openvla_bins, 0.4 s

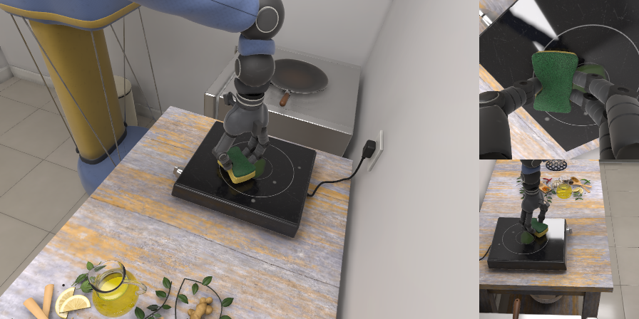R 1 -2 795, -11 69 72, 83 -33 45, 41, tips 0 -37 177, 15 26 179, -15 26 179. Camera 679, 10 -69 -71

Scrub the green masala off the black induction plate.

139 135 138 128 128 128 44 128 128 128 128 128 128 128 128 128
